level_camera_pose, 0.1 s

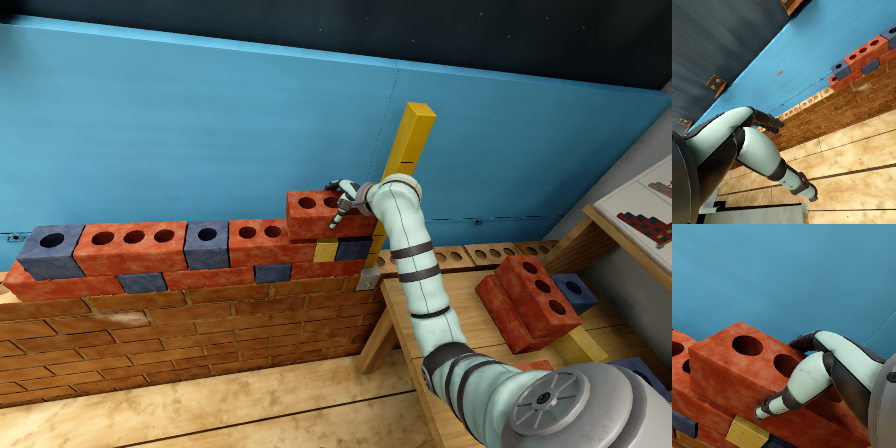R 62 459 511, -42 90 10, -15 -17 97, 81, tips 11 -5 104, 17 91 102, 3 88 106. L -478 125 -212, 0 100 0, 59 0 -81, 81, tips 13 10 103, 18 -89 104, 3 -90 105. Base. Head -37 32. Camera 1245, 12 70 71, 99 -17 0
R515615378458590510485483597081t500500500i500500500m500500500 L380531197500600500559500419081t500500500i500500500m500500500 B500500500 E500500

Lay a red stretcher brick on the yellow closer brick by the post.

R516614377459590510485482597068t503532500i500476504m501486501 E499500
